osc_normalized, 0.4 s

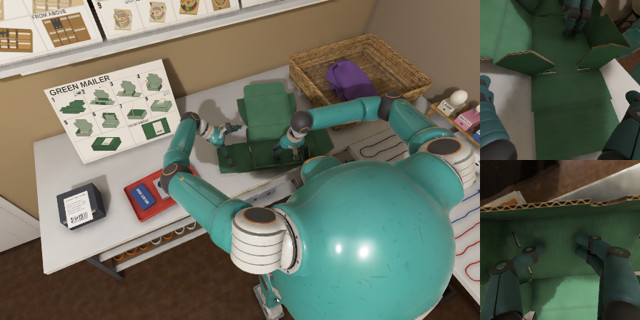R 408 -80 20, 14 0 -99, 23 97 3, 46, tips 0 -32 145, 12 31 146, -12 32 147. L 496 87 33, -30 -70 -65, -92 39 1, 126, tips 0 101 126, 12 -101 130, -12 -102 129. Base. Camera -119 346 936, 52 -22 -83, -37 -93 2

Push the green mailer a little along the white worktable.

[0.000, -0.005, 0.002, 0.003, 0.001, 0.011, 0.26, 0.000, 0.000, 0.000, 0.000, 0.000, 0.000, 0.000, 0.000, 0.000, 0.009, -0.003, 0.018, 0.000, 0.000, 0.000, -1.00, 0.000, 0.000, 0.000, 0.000, 0.000, 0.000, 0.000, 0.000, 0.000, 0.000, 0.000, 0.000]
